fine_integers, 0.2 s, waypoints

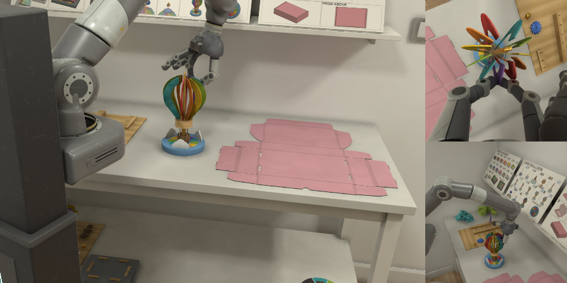R 652 23 218, -17 17 -97, 8 98 16, 0, tips 0 -11 173, 30 124 156, 0 13 177, -30 126 156. Base. Camera -609 -752 666, 80 45 -41, 51 -86 5
65197,2253,21828,-1028,-29553,-2525,27,0,-1074,17340,3034,12448,15637,0,1283,17703,-3034,12597,15574,0,0,0

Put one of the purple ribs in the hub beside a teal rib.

67147,2278,22877,-1091,-29603,-2535,0,0,-983,17356,3034,12416,15659,0,1202,17668,-3034,12567,15602,-8,1,0
